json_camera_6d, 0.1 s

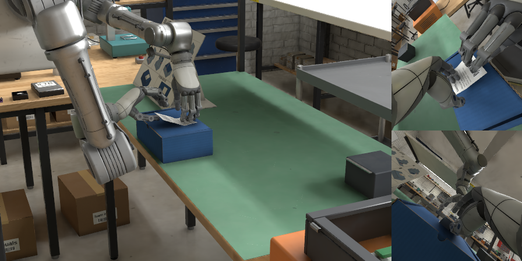R -110 -60 1821, 76 33 55, 38 -92 3, 27, tips 15 29 134, 25 72 135, 7 72 135, -11 73 131. L -44 -56 1871, -8 84 54, -41 -53 75, 47, tips 13 -18 134, 25 -80 135, 7 -81 134, -12 -85 132. Base. Camera 1477, -2 -94 -35
{"right": {"position": [-0.110, -0.060, 1.821], "rotation": [-0.519, -0.189, 0.834, 0.382, -0.924, 0.028], "gripper": 0.027, "thumb": [0.015, 0.029, 0.134], "index": [0.025, 0.072, 0.135], "middle": [0.007, 0.072, 0.135], "ring": [-0.011, 0.073, 0.131]}, "left": {"position": [-0.044, -0.056, 1.871], "rotation": [-0.909, 0.159, -0.384, -0.407, -0.526, 0.746], "gripper": 0.047, "thumb": [0.013, -0.018, 0.134], "index": [0.025, -0.080, 0.135], "middle": [0.007, -0.081, 0.134], "ring": [-0.012, -0.085, 0.132]}, "base": [0.000, 0.000, 0.000]}

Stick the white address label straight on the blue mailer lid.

{"right": {"position": [-0.110, -0.060, 1.822], "rotation": [-0.519, -0.189, 0.834, 0.383, -0.923, 0.029], "gripper": 0.027, "thumb": [0.015, 0.029, 0.133], "index": [0.025, 0.072, 0.135], "middle": [0.007, 0.073, 0.135], "ring": [-0.011, 0.073, 0.131]}, "left": {"position": [-0.045, -0.059, 1.874], "rotation": [-0.909, 0.157, -0.386, -0.406, -0.539, 0.738], "gripper": 0.051, "thumb": [0.013, -0.018, 0.134], "index": [0.025, -0.086, 0.136], "middle": [0.007, -0.085, 0.135], "ring": [-0.012, -0.085, 0.131]}, "base": [0.000, 0.000, 0.000]}
